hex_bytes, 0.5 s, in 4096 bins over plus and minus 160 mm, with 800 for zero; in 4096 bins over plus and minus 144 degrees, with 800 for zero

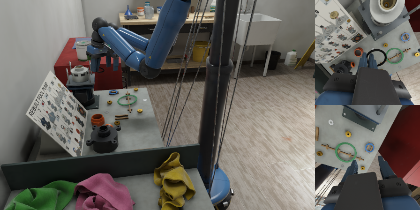R -272 530 1368, -8 100 -1, -69 -5 72, 63. L -320 459 1152, -23 97 0, 56 14 82, 9. Base. Camera 724, 1 50 86, 100 -1 0

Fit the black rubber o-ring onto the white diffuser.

800800800800800800543DE37D082083C78180FFFF800800800
